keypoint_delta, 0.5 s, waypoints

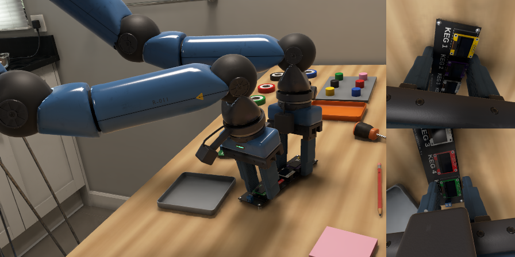R 69 404 668, 15 98 15, 71 0 -71, 35. L 146 418 758, -8 99 -11, 71 -2 -70, 49. Camera 433, -5 38 92, 99 14 0

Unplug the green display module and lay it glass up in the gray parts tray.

R501502500513499489489499512 L496515500489501509503499495
